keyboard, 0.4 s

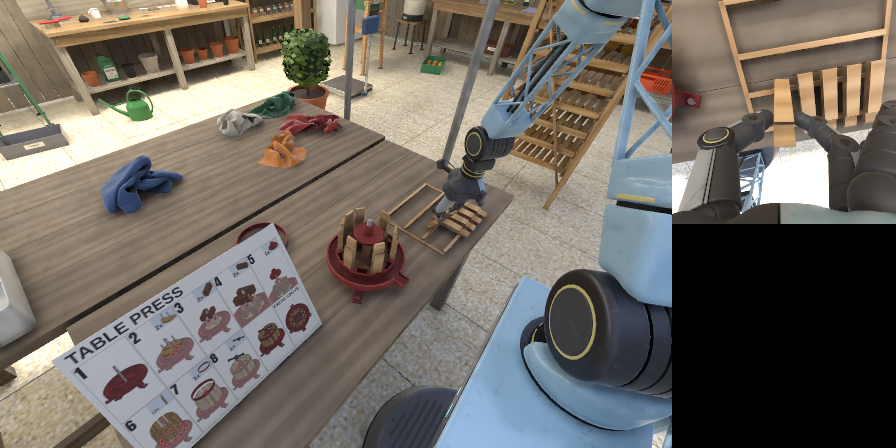R 358 643 716, -5 98 16, 83 -5 56, 25, tips 0 -26 176, 30 123 159, 0 23 178, -30 121 160. Camera 744, 1 70 72, 100 -2 0

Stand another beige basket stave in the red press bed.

> a2 r9 w4 k8 l5 x2 ring 0 0 -1
